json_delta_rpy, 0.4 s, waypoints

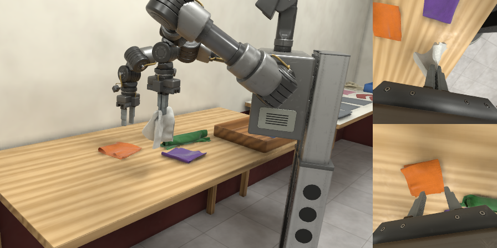R 648 -45 922, 0 3 -100, -21 -98 -3, 46. L 440 150 1040, 0 0 -100, -95 32 0, 3. Base. Camera 116 1292 1346, 19 -94 -28, -97 -22 7

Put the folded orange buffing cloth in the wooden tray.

{"right": {"position": {"x": 1.7, "y": -10.6, "z": -94.9}, "rotation": {"roll": 2.2, "pitch": -0.9, "yaw": -0.5}, "grip": 0.39}, "left": {"position": {"x": 0.1, "y": 0.1, "z": 0.0}, "rotation": {"roll": 0.0, "pitch": -0.1, "yaw": 0.0}, "grip": 0.00}}
